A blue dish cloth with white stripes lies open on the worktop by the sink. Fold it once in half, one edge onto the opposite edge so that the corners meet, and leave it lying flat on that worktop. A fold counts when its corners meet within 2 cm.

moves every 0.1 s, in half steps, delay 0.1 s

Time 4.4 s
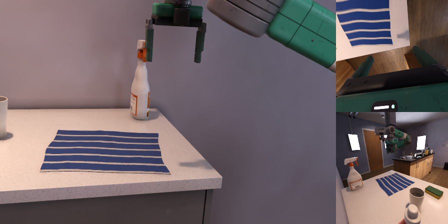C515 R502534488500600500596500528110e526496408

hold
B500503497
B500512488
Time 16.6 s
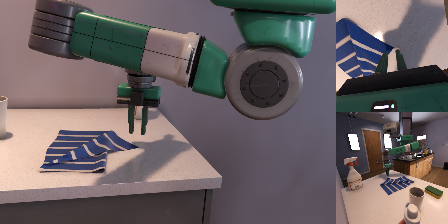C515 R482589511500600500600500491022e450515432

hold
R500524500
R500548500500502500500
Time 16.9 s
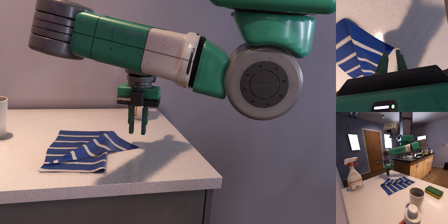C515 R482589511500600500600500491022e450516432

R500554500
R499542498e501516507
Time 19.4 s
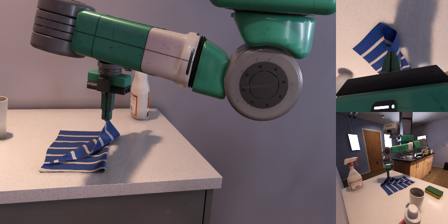C515 R455581522495600503595505468002e450514434

R439478528503514503500e506494519
R462488517503510503500
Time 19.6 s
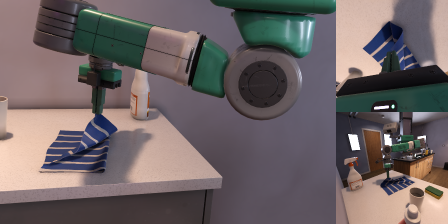C515 R449579525495600503593506463002e451513436

hold
hold
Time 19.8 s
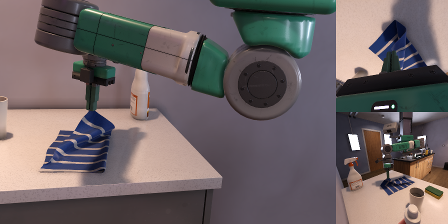C515 R447578525494600504592507461002e451513437

hold
hold
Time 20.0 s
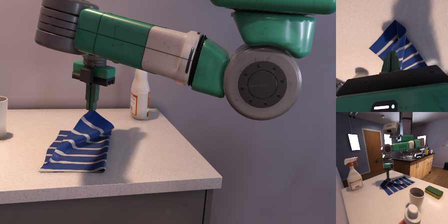C515 R447578525494600504592508461002e451513437

hold
hold
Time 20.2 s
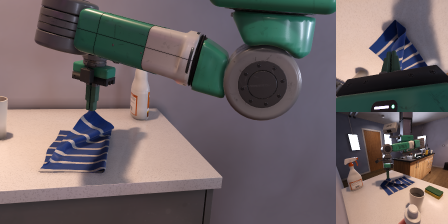C515 R447578525493600504592508461002e451513436

hold
R466502513500506503500
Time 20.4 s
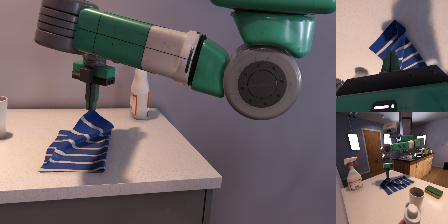C515 R447578525493600504592508461002e451513436

R435508526501514504500
R421528533502520506500
